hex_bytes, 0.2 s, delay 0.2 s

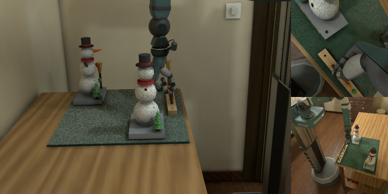R 77 434 1266, 59 80 10, -79 60 -14, 0, tips 15 36 124, 16 53 125, 7 44 69. Base. Camera 517, -1 34 94, 100 3 0

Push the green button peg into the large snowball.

8078067FE7FF63C5AAFF7801810808800800800800800800800800800
